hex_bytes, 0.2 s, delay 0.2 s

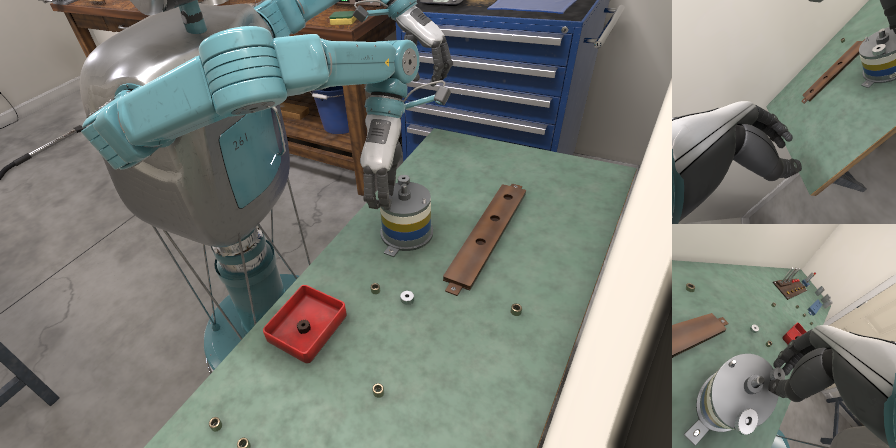R 16 500 637, 0 100 0, -44 0 -90, 18, tips 15 30 124, 24 63 126, 6 63 125. L 132 436 955, 0 100 0, -80 0 61, 30, tips 15 -24 125, 23 -70 126, 6 -69 125. Base. Camera 606, -9 65 75, 99 14 0

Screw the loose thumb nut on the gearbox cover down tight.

7FB8028047FE80327CBA67FE7E88018008147FF8018157FF800800800800800800AF0800800800800800800800800800800800800
